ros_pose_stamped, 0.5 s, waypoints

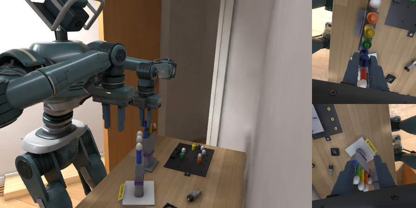R 360 -179 301, 0 0 -100, -100 -1 0, 35. L 352 62 212, 0 0 -100, 100 1 0, 17. Base. Camera 721 -747 596, -36 88 -32, 92 38 3
right_pose: {position: {x: 0.3599, y: -0.1790, z: 0.3009}, orientation: {x: 0.710, y: -0.704, z: 0.000, w: 0.001}}
right_gripper: {position: 0.0354}
left_pose: {position: {x: 0.3517, y: 0.0615, z: 0.2124}, orientation: {x: -0.703, y: -0.711, z: 0.000, w: 0.002}}
left_gripper: {position: 0.0169}
base: {forward: 0.0000, left: 0.0000, turn_left: 0.000}

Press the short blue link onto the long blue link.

right_pose: {position: {x: 0.3601, y: -0.1791, z: 0.3010}, orientation: {x: 0.710, y: -0.704, z: 0.000, w: 0.001}}
left_pose: {position: {x: 0.3514, y: 0.0615, z: 0.1901}, orientation: {x: -0.703, y: -0.711, z: -0.003, w: -0.001}}
left_gripper: {position: 0.0000}
base: {forward: -0.0002, left: 0.0000, turn_left: 0.000}
